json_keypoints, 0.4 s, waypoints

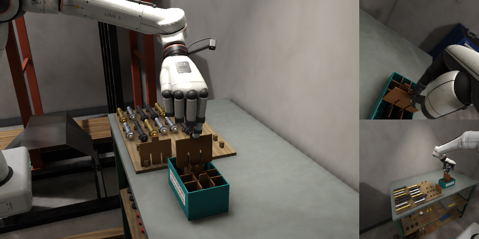R 611 -291 188, -1 -8 -100, -18 -98 8, 0, tips 22 56 175, 24 75 177, 9 64 90, -14 60 79, -31 59 72. Base. Camera 284 -982 553, 35 85 -40, 92 -39 -3
{"arm": {"points": [612.3, -281.0, 307.8, 612.3, -280.9, 187.4, 608.7, -300.5, 189.1], "thumb": [21.8, 55.9, 175.3], "index": [23.9, 74.9, 176.8], "middle": [9.3, 64.2, 89.7], "ring": [-14.0, 60.3, 79.3], "little": [-31.1, 59.3, 72.0]}, "base": [0.0, 0.0, 0.000]}

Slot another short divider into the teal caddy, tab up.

{"arm": {"points": [611.9, -281.6, 222.3, 611.7, -280.9, 101.8, 607.9, -300.5, 103.4], "thumb": [22.7, 66.4, 171.7], "index": [25.3, 64.6, 173.0], "middle": [9.3, 63.7, 89.7], "ring": [-14.4, 60.0, 79.2], "little": [-30.5, 59.1, 72.4]}, "base": [0.0, 0.2, 0.000]}
